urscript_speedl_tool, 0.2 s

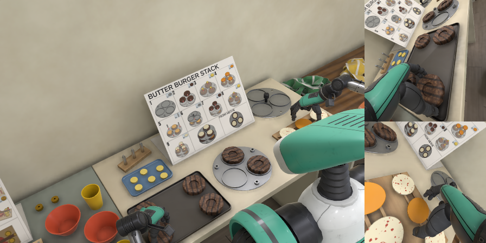R 401 992 1129, 1 100 0, -88 1 47, 80, tips 15 -1 124, 24 94 126, 6 94 125, -10 40 66, -22 39 60. L -184 1015 661, 0 100 0, -29 0 -96, 84, tips 15 3 125, 24 -96 125, 6 -96 125, -10 -40 66, -22 -39 59. Base. Camera 1038, -7 64 76, 99 11 0

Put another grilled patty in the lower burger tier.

speedl(in_tool([0.000, 0.000, 0.000, 0.00, 0.00, 0.00]), a=5) # right
rq_move(42) # right
set_thumb([0.000, 0.000, 0.000]) # right
set_index([0.000, 0.000, 0.000]) # right
set_middle([0.000, 0.000, 0.000]) # right
set_ring([0.000, 0.000, 0.000]) # right
set_little([0.000, 0.000, 0.000]) # right
speedl(in_tool([-0.001, -0.001, 0.022, 0.00, 0.00, 0.00]), a=5) # left
rq_move(47) # left
set_thumb([0.000, 0.011, 0.000]) # left
set_index([0.000, 0.021, 0.000]) # left
set_middle([0.000, 0.019, 0.000]) # left
set_ring([0.000, 0.000, 0.000]) # left
set_little([0.000, 0.000, 0.000]) # left
set_base([0.000, 0.000, 0.00])
